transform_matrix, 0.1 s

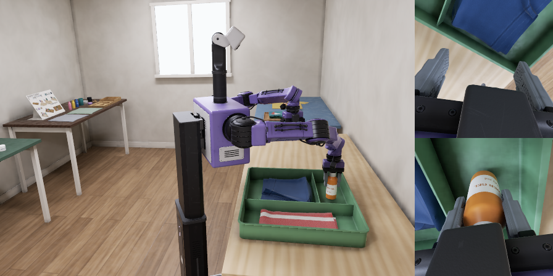R 588 -92 96, 0 0 -100, 90 -43 0, 49. L 461 95 312, 0 0 -100, -100 7 0, 94. Base. Camera -367 -1423 831, 23 93 -30, 97 -25 -4
right matrix: 0.431 0.903 0.003 0.588 0.903 -0.431 -0.004 -0.092 -0.002 0.004 -1.000 0.096; gripper: 0.049
left matrix: -0.070 -0.998 0.005 0.461 -0.998 0.070 -0.001 0.095 0.001 -0.005 -1.000 0.312; gripper: 0.094
base: 0.000 0.000 0.000

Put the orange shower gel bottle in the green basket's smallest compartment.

right matrix: 0.431 0.902 0.003 0.588 0.902 -0.431 -0.004 -0.092 -0.002 0.005 -1.000 0.093; gripper: 0.044
left matrix: -0.070 -0.998 0.005 0.461 -0.998 0.070 -0.001 0.095 0.000 -0.005 -1.000 0.312
